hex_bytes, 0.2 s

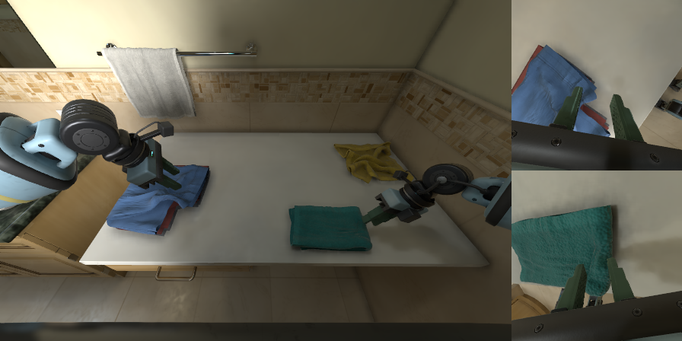R 356 482 257, -38 93 0, 93 38 1, 30. L -219 346 308, 26 92 28, 34 18 -92, 39. Base. Head 0 46. Camera 1330, 0 72 70, 100 0 0

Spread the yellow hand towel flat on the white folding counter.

8197ED7CF800816835BA7800800800800800800A49800800800800800
